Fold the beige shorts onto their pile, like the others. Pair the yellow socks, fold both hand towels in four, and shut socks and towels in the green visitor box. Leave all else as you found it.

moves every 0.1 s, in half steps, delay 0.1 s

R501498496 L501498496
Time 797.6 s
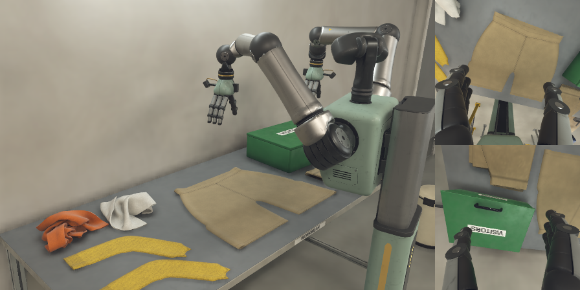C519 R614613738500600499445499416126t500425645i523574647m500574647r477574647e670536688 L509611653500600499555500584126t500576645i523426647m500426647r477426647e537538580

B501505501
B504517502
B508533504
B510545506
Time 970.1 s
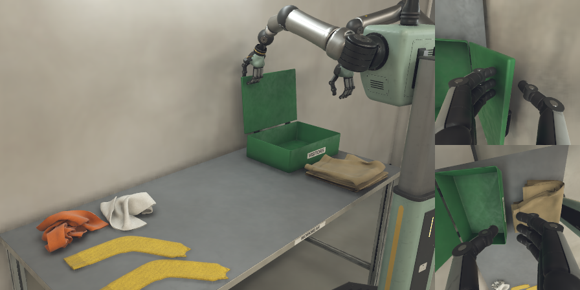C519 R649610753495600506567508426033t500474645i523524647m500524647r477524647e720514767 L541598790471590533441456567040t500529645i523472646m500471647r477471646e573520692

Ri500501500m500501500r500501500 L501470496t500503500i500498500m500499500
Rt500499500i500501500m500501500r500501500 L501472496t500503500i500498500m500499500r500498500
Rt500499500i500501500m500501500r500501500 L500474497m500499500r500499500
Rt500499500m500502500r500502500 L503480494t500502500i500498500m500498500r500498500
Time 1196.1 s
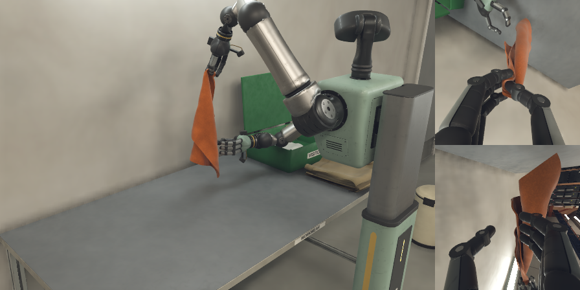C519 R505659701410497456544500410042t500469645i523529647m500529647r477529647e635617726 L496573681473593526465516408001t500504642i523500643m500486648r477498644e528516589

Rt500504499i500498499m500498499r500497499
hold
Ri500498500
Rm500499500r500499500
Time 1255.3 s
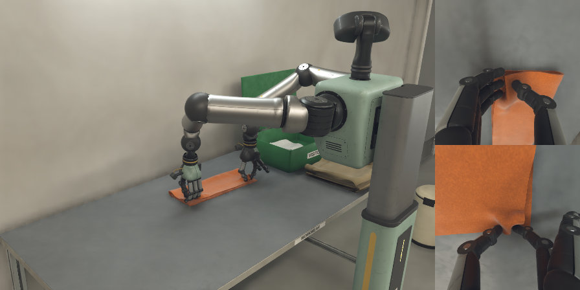C519 R539693692501600500576500565019t500481645i523599633m500518647r477601631e599581712 L474692641498600503435496576013t500517645i523486647m500486647r477486647e488583576

R510500507t500496500i500503498m500504500r500503497 L511498491494500495500t500504500i500495500m500495500r500495500
R510498507t500493500m500507500 L510498490494500495500t500507500i500493500m500493500r500493500
R512498508t500490500m500509500 L510498490t500509500i500491500m500491500r500491500
R514500511 L511500488r500493500
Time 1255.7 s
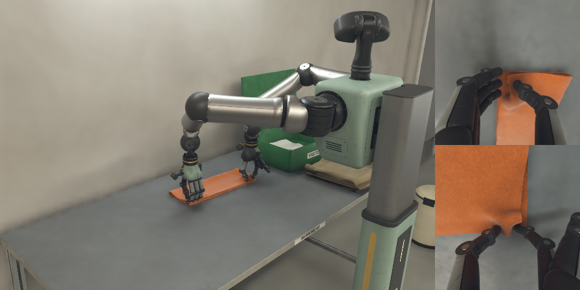C519 R540693694500600500576500565028t500477645i523603629m500522647r477600631e601580714 L476692639501600499435502576023t500521645i523480647m500481646r477480647e489583577

R519500515 L512498487m500495500
R522500515501500501500 L515498487i500498500
R523500516 L515500487
R525500518 L514500483
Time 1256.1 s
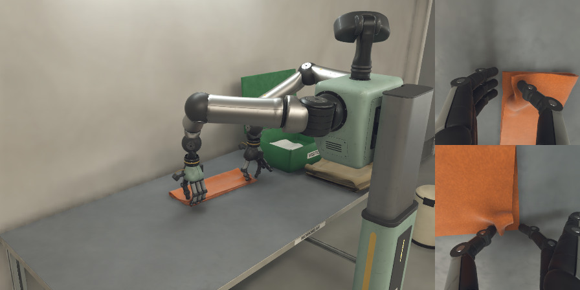C519 R544693697500600500576500565040t500470645i523602630m500528647r477600631e604580716 L478693636501600499435502576035t500527645i523475647m500475647r477475647e488583574

R525500518 L514500483
R523500516 L514500483
R522500515 L515500484
R519500512t500501500 L512498484t500500499
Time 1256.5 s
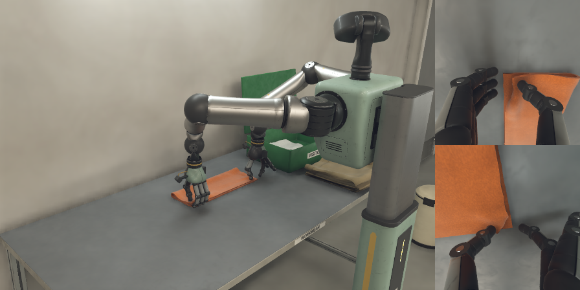C519 R548694700500600500576500565041t500470645i523602630m500528647r477600631e608579719 L481693633501600499435502576035t500527645i523475647m500474647r477475647e488583570

R513500509 L511498486
R510498507 L509498484
R506490503 L509490484
R503480500 L508478483
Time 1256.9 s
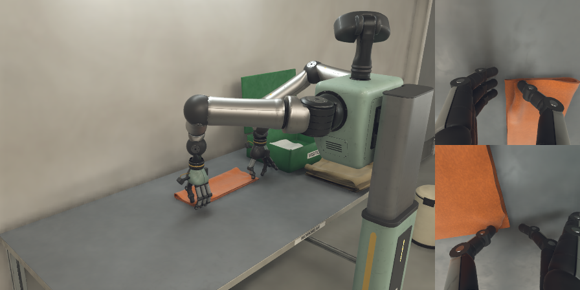C519 R551693702500600500576500565040t500470645i523602630m500528647r477600631e610579721 L483693629501600499435502576035t500527645i523475647m500474647r477475647e488583567

R500466500 L505462480e501476482
R500454500 L502448477
R497446500 L502438477
R497444500 L503436476
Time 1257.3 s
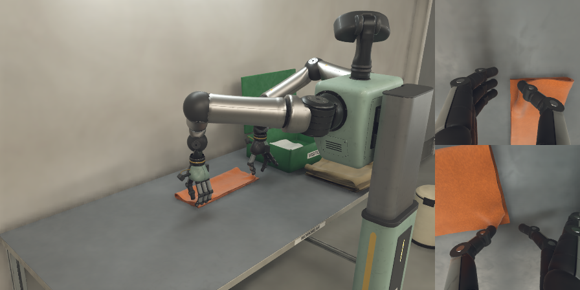C519 R550686703500600500576500565040t500470645i523602630m500528647r477600631e611573721 L483685625501600499435501576035t500527644i523475647m500474647r477475647e488577560

R499446501 L501438479
R500450500 L499444483
R500462500 L501458487
R500474500 L501472493
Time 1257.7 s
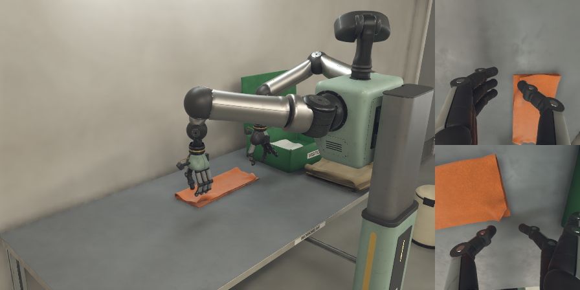C519 R549675703500600501576500565040t500470645i523602630m500528647r477600631e613567721 L483672621501600499435501576035t500527644i523475647m500474647r477475647e489573553

R500488500 L501486496
hold
R503498500 L503498500
hold
